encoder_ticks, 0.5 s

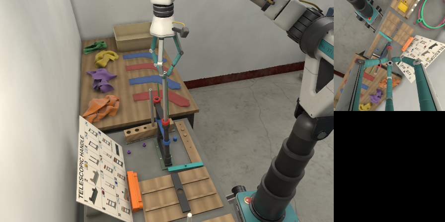R joints 121 33 -101 101 116 -91 53, 557 -106 519, 0 0 -100, 98 21 0, 11, tips 0 -11 199, 11 7 199, -10 6 198. Torso joints 473. Base. Camera 610 594 951, -6 -76 -65, -100 10 -2
3423,2422,894,3193,3363,1011,2656,11,0,-11,199,11,7,199,-10,6,198,473,0,0,2048

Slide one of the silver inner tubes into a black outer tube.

3338,2442,838,3266,3265,1113,2691,0,0,-7,198,4,3,196,-3,5,196,473,0,0,2048
